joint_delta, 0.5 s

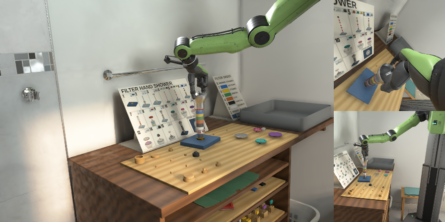R joints 33 39 47 -107 111, 402 -578 227, -6 8 -100, -79 -62 0, 45, tips 16 7 125, 15 89 125, 7 45 62, -11 43 56. Torso joints 929. Base. Camera 877 575 427, -27 -94 -21, -96 29 -6

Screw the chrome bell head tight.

R339527734602116506t500496500i500505500m500499510r501497509 B500500500
